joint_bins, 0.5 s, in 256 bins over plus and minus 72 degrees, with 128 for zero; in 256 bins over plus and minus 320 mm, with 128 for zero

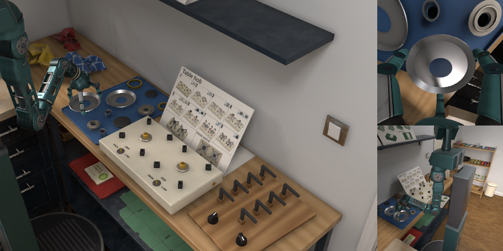R joints -29 -4 126 -22 -83 -149, 383 122 67, 6 3 -100, -99 10 -6, 139, tips 0 -77 154, 68 39 153, -67 39 153. Torso joints 757. Base. Camera -404 -1516 1343, 51 59 -63, 76 -66 0

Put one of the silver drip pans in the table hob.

127 126 143 90 100 193 214 128 128 128 128 128 128 128 128 128 128 128 128 128
